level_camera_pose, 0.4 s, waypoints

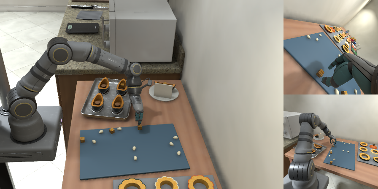R 26 828 984, 0 100 0, 18 0 -98, 17, tips 13 19 104, 13 60 105, 6 37 62. Base. Camera 1746, 3 58 82, 100 -5 0
R506707496500600500518500402017t500500500i500500500m500500500 B500500500

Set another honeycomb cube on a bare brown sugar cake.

R509715495500600500515500401010t500505500i500494500
